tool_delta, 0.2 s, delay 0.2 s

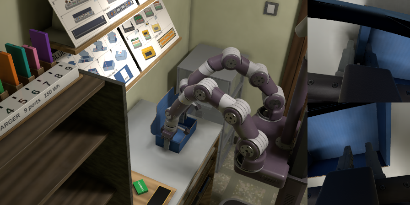R 152 1251 1507, -3 100 3, 49 -1 87, 25. L 66 1320 1370, -10 100 0, 49 5 87, 19. Base. Camera 1347, 0 60 80, 100 1 0

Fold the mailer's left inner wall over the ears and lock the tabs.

R500500500500500500500 L500500502501500500489
